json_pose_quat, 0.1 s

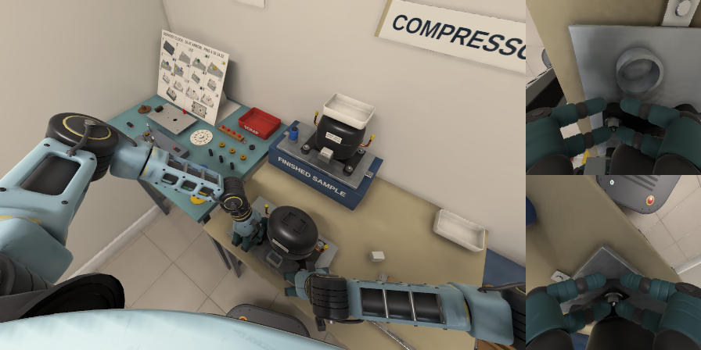R 267 -70 823, 29 11 -95, -34 94 0, 15, tips 19 -15 109, 19 15 109, -19 10 106, -19 -10 106. L 351 95 823, -12 -28 -95, 92 -39 0, 14, tips 19 15 109, 19 -15 109, -19 -10 106, -19 10 106. Base. Camera 119 17 1493, 58 13 -80, 22 -97 0
{"right": {"position": [0.267, -0.070, 0.823], "rotation": [0.155, -0.170, 0.973, 0.028], "gripper": 0.015, "thumb": [0.019, -0.015, 0.109], "index": [0.019, 0.015, 0.109], "middle": [-0.019, 0.010, 0.106], "ring": [-0.019, -0.010, 0.106]}, "left": {"position": [0.351, 0.095, 0.823], "rotation": [0.086, 0.825, 0.544, -0.128], "gripper": 0.014, "thumb": [0.019, 0.015, 0.109], "index": [0.019, -0.015, 0.109], "middle": [-0.019, -0.010, 0.106], "ring": [-0.019, 0.010, 0.106]}, "base": [0.000, 0.000, 0.000]}

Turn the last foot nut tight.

{"right": {"position": [0.268, -0.071, 0.814], "rotation": [0.143, -0.152, 0.978, 0.025], "middle": [-0.019, -0.003, 0.099], "ring": [-0.019, 0.002, 0.100]}, "left": {"position": [0.353, 0.095, 0.814], "rotation": [0.077, 0.843, 0.518, -0.126], "middle": [-0.019, 0.000, 0.102], "ring": [-0.019, 0.000, 0.102]}}
